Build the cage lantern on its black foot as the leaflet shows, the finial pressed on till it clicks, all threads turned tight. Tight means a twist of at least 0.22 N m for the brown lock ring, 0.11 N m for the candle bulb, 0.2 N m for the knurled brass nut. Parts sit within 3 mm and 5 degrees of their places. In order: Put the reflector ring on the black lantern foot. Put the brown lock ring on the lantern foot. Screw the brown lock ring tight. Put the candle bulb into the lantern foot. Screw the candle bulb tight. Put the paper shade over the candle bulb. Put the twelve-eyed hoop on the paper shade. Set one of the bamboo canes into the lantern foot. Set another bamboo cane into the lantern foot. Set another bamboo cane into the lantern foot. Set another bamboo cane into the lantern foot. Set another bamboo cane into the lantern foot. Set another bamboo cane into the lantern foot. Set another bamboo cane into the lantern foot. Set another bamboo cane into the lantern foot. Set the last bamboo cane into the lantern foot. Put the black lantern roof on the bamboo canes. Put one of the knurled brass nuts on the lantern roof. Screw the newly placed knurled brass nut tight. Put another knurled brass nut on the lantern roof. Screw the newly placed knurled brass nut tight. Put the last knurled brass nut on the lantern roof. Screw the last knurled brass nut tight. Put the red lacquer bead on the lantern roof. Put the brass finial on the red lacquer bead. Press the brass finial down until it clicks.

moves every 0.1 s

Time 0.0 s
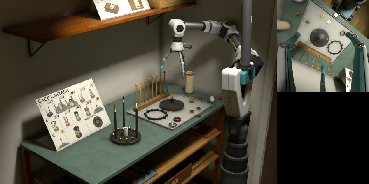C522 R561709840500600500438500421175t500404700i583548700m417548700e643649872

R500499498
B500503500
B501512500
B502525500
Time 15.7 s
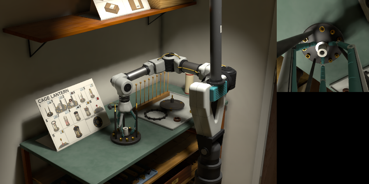C522 R482767744501600500536499593052t500468700i527515699m470517699e548680800

R500478498m498501500
R500462499
R500448499
R500435499
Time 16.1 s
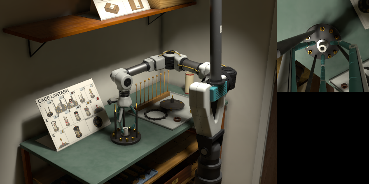C522 R481756744500600500536500593061t500463699i532518700m468519699e549674801

R501427499e504462499
R502421499e507458499
R505420500
R513422505
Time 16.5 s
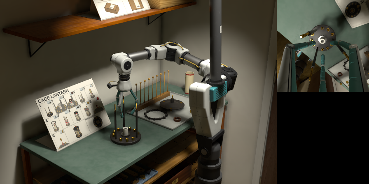C522 R482735744500600500536500593061t500463699i532519700m468519699e550661800

R523429510
R540447520
R554469528500500500500
R563496532
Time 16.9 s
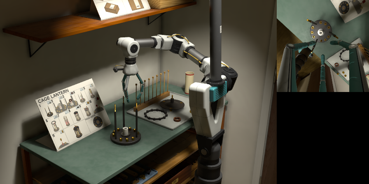C522 R493713749500600500536500593061t500463699i532519700m468519699e560653806

R565515534
R563530533e561520537
R561536533e564521533
R559539533
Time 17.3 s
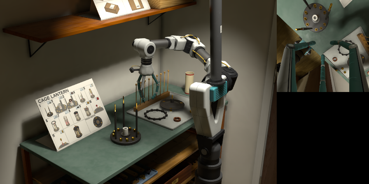C522 R511719760499600500536500593061t500463699i532519700m468519699e581658818

R559539535
R557539537
R556538540
R555537542
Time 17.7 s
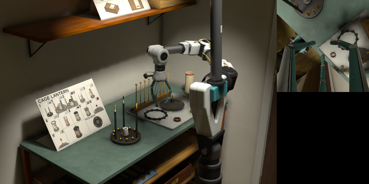C522 R533733773500600500536500593061t500463699i532519700m468519699e604667825

R554537544
R553536545e584521497
R551536544
R544535539
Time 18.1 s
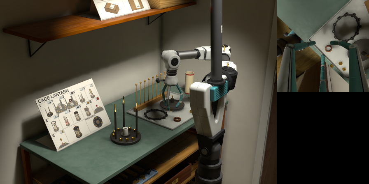C522 R551746788500600500536500593061t500463699i532519700m468519699e631674825

R536535531
R523532520
R513526511
R505517503
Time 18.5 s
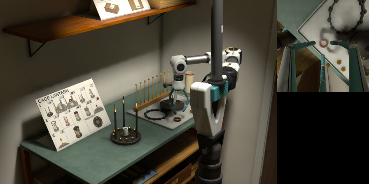C522 R560757797500600500536500593061t500463699i532519700m468519699e645678822

R502508500
hold
hold
hold
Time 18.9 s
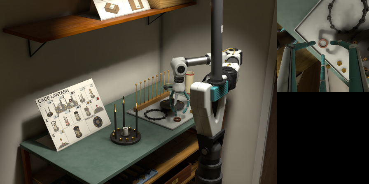C522 R561759797500600500536500593061t500463699i532519700m468519699e645679821

R499507498
R499515498
R499522498
R500523498
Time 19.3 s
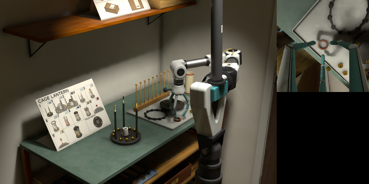C522 R560764797500600500536500593061t500463699i532519700m468519699e644680822

R500521499
R500518498
R500512499
hold
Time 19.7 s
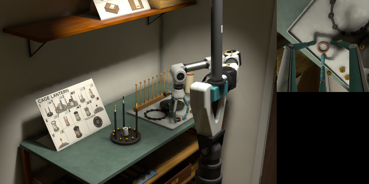C522 R561770797501600500536500593061t500463699i532519700m468519699e644682822

R500501499500500501500
hold
hold
hold
Rt500505500i496497500m504498500
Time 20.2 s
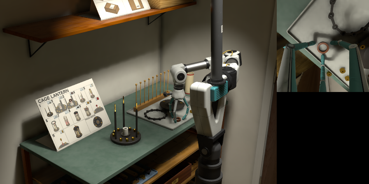C522 R560771797500600500536500593061t500463699i532519700m468519699e644682822

hold
Rt500505500i496497500m504498500
Rt500505500i495498500m504497500
Rt500505500i495498500m504497500
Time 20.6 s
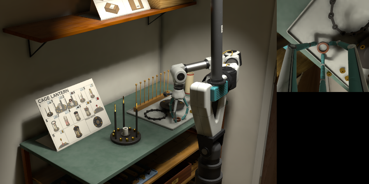C522 R560771797500600500536500593051t500469700i528516700m471517699e644682822

Rt500505500i495498500m504497500
Rt500505500i496497500m504498500
Rt500501500i496497500m504498500
Rt500503499i496497499m504498499
Rt500507498i491494497m509495497
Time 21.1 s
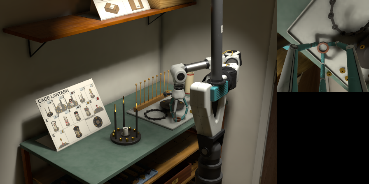C522 R560770797500600500536500593042t500473700i524514700m476514700e644682822

Rt500509497i489493496m510494496
Ri489494497m510494497
Rt500508498
hold
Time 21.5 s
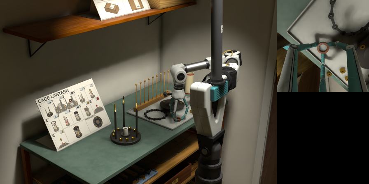C522 R560771797500600500536500593040t500475699i522513699m476514699e644682822

R500493498
R499483498
R492470495500503500500e495491501
R481461490500507500500e482488505
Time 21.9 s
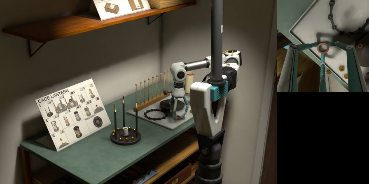C522 R560766797500600500537500593040t500475699i522514699m476514699e644681822

R467457483500511500500e463486509
R453457477500515500500e445486511
R445458474500518500500e436484510
R441458472500520499500
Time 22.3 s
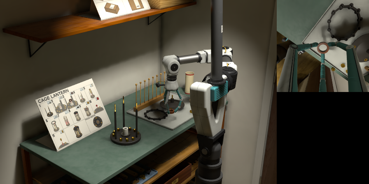C522 R547753791500600500550500586040t500475699i522514699m476514699e628676826

R441459471500521500500
R441459469500521500500
R442460468500521500500
R442460466500521500500
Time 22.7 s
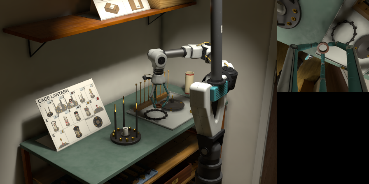C522 R527740782500600500569500572040t500475699i522514699m476514699e604670826

R444460464500521500500e436476483
R446460460500521501500e439475479
R448461458501521501500e440473474
R450462454501521501500e443474471
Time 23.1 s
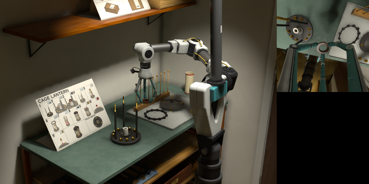C522 R508727771501600500585500553040t500475699i522514699m476514699e582662819

R451464451500521500500
R453466449500521500500m509493498
R454478448500520501500
R457498448500520501500
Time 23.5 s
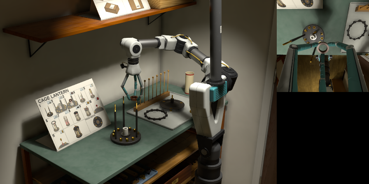C522 R492716755501600500595499532040t500475699i522514699m476513699e562654807

R464524456500516501500
R475548470500511500500
R487562484500506501500
R496567493500503501500m511494497
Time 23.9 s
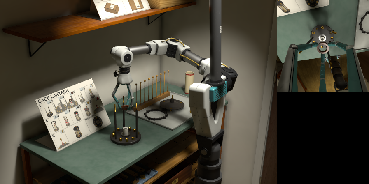C522 R482728744501600500599499517040t500475699i522514699m475513699e551658800

R500560497
R501550499
R500539499e499518502
R500531499
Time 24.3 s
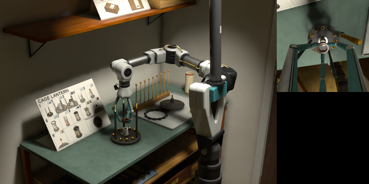C522 R482746743500600500599500516040t500475699i522514699m476513699e549668801

R501522498
hold
hold
R500500499
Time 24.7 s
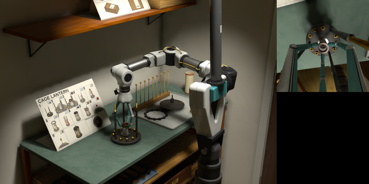C522 R482752743500600500599500516040t500475699i522514699m476513699e549670801

hold
hold
R499500500t500507499i491493497
R499501500
R499505500
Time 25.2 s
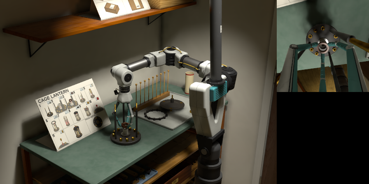C522 R482752744500600500599500516040t500474699i522513699m476513699e549670801

R500511500
R500516499
R500519499
R500521499
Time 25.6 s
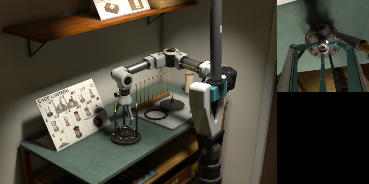C522 R482757744500600500599500516040t500474699i523513699m476514699e549672801

R500522499
R500517499
hold
R500502499
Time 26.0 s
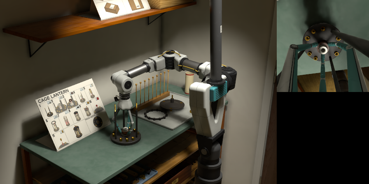C522 R482763744500600500599500516040t500474699i522513699m476514699e548676800

hold
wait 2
R500499499t500504499i495497499m505496499
R500498499t500501500i500500501m500500501
Rt500499500i501500500m499501500
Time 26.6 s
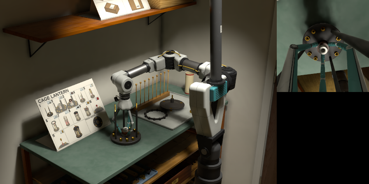C522 R482763744500600500599500516042t500474699i523514700m474515700e548676800

R500498499t500498500i502500499m499501499
Rt500497500i502501499m499501499
R501498500502501500500t500497500i502501500m498501500
R503498507511505499500t500491500i507504500m494504500
R505497515521510497500t500489500i510505500m491505500
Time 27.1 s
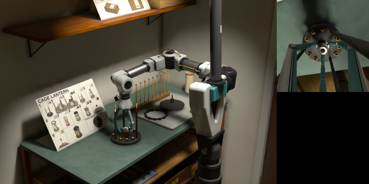C522 R482763745500600503599499514051t500468699i527516699m471517699e548675800

R506496521529515497500m494504500
R506495522531516499500t500496500
R500495514522511503500
R495496505510505507500
